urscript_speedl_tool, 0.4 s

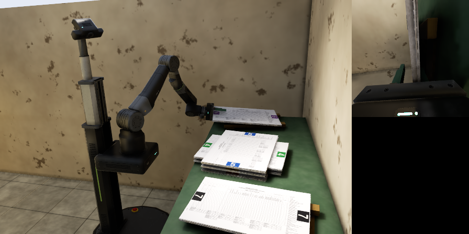R 285 649 1913, 98 10 -14, -10 99 1, 29. Base. Camera 1562, -2 33 95, 100 6 0

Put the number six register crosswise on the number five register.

speedl(in_tool([0.000, -0.002, 0.001, 0.00, 0.00, 0.00]), a=5)
rq_move(255)
set_base([0.000, 0.000, 0.000])
